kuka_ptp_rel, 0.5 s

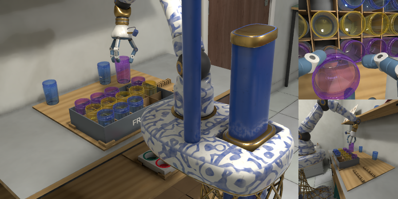R joints 24 35 13 83 7 76 -75, 524 -63 249, -17 30 -94, 52 84 17, 62, tips 0 -43 146, 26 15 144, -37 24 146. Torso joints 588. Base. Camera -713 924 803, 66 -61 -43, -70 -72 -5

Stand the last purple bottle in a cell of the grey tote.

PTP_REL {A1 -0.38, A2 2.31, A3 -0.44, A4 2.24, A5 -0.88, A6 -4.64, A7 -0.41}
GRIP(47.2)
